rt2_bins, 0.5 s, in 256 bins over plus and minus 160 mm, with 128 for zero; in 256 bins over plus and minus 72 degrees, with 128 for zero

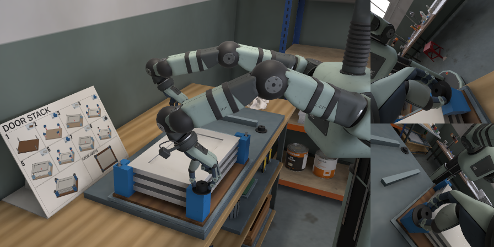R 522 -334 160, 1 -2 -100, -91 42 -2, 29, tips 15 17 105, 21 58 105, 5 58 105, -8 36 47. L 483 135 154, 0 -1 -100, 98 -22 0, 29, tips 14 -15 105, 20 -57 105, 5 -55 104, -9 -36 47. Base. Camera 614 995 716, -8 -91 -41, -100 7 3

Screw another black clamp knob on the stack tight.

0 128 129 128 127 129 228 142 128 124 128 128 132 128 128 132 128 128 128 128 128 128 128 129 127 233 138 128 132 127 128 124 128 128 124 128 128 128 128 128 128 128
